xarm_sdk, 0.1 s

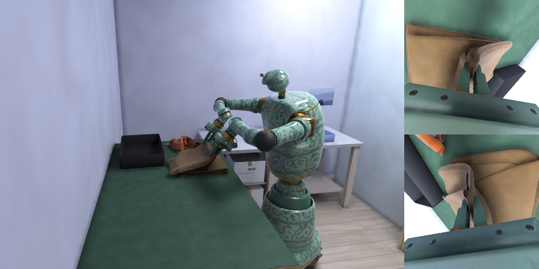R 535 -107 100, 58 10 -81, -82 7 -57, 9. L 536 97 99, 58 -10 -81, 82 7 57, 8. Base. Camera 858 1504 677, -18 -94 -30, -98 18 1
right.set_servo_cartesian([535.1, -107.1, 100.4, -144.6, 7.3, -89.9])
right.set_gripper_position(67)
left.set_servo_cartesian([536.0, 97.0, 99.2, 144.7, 6.9, 89.9])
left.set_gripper_position(62)
base.move(0.0, 0.0, 0.0)

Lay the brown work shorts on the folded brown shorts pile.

right.set_servo_cartesian([521.6, -107.1, 89.7, -143.4, 7.0, -89.9])
right.set_gripper_position(49)
left.set_servo_cartesian([523.5, 97.0, 88.4, 143.7, 6.7, 89.8])
left.set_gripper_position(51)
base.move(-0.2, -0.1, 0.0)
